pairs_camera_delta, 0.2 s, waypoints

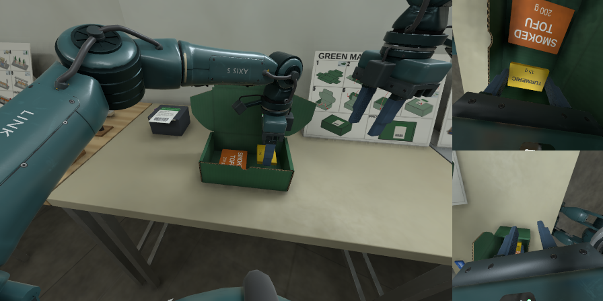R 278 -55 356, -1 78 62, 21 61 -77, 40. L 111 2 489, -1 78 62, 14 -61 78, 73. Base. Head 9 38. Camera 380, 0 -78 -62

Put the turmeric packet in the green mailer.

R: position x=+0 y=+0 z=+0 rotation rx=+0.0 ry=-0.2 rz=-0.4 | L: position x=-1 y=+27 z=+23 rotation rx=+0.1 ry=+0.2 rz=+0.0 grip=-7 | base forward=+0 left=+0 turn_left=+0.0 | head pan=-0.6 tilt=-0.3
